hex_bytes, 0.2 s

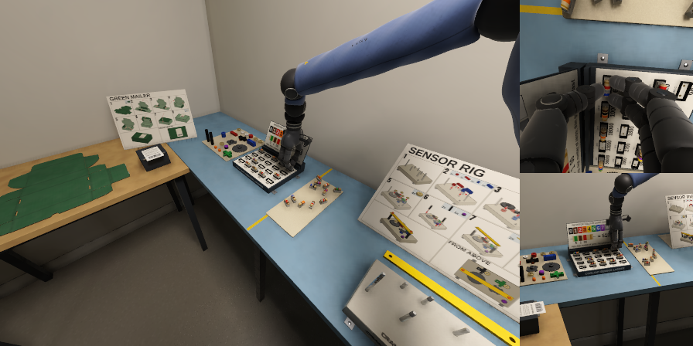R 142 474 665, 5 100 2, -75 5 -66, 5, tips 0 -14 176, 15 13 177, -15 13 178. Camera 540, 0 62 78, 100 0 0

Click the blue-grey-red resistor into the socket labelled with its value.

89B8167677F77FC707EB08007DD8008008277FB8008297FC
